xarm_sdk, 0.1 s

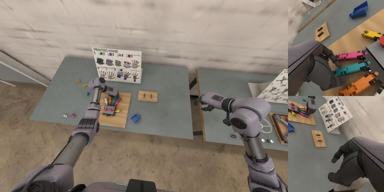R 420 -302 299, 0 0 -100, 71 70 0, 13, tips 15 27 124, 22 66 125, 5 44 74, -11 40 66, -27 38 59. L 523 302 29, 0 2 -100, -9 100 1, 13, tips 15 -26 125, 22 -67 126, 5 -43 72, -12 -42 62, -27 -37 57. Base. Camera 218 6 843, 39 4 -92, 11 -99 0
right.set_servo_cartesian([419.9, -302.1, 298.6, -179.8, 0.0, 134.8])
right.set_gripper_position(116)
right.move_thumb(15.0, 26.8, 124.5)
right.move_index(22.2, 66.2, 125.3)
right.move_middle(5.0, 43.6, 74.3)
right.move_ring(-11.3, 40.1, 65.9)
right.move_little(-27.0, 37.6, 59.4)
left.set_servo_cartesian([522.8, 302.0, 29.0, 179.1, 0.1, -174.8])
left.set_gripper_position(119)
left.move_thumb(14.8, -26.4, 124.6)
left.move_index(22.2, -66.5, 125.7)
left.move_middle(5.0, -43.2, 71.8)
left.move_ring(-11.6, -41.8, 61.7)
left.move_little(-27.0, -37.2, 57.4)
base.move(0.0, 0.0, 0.0)

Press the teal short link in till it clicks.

right.set_gripper_position(120)
right.move_index(22.3, 66.3, 125.2)
right.move_middle(5.0, 43.6, 73.6)
right.move_ring(-11.5, 40.2, 66.1)
right.move_little(-27.1, 37.4, 59.3)
left.set_servo_cartesian([520.9, 305.8, 39.5, 175.8, 0.1, -175.3])
left.set_gripper_position(118)
left.move_thumb(14.6, -26.1, 124.6)
left.move_index(22.2, -66.9, 125.8)
left.move_middle(5.0, -43.2, 74.0)
left.move_ring(-11.6, -41.2, 64.8)
left.move_little(-27.3, -37.3, 59.1)
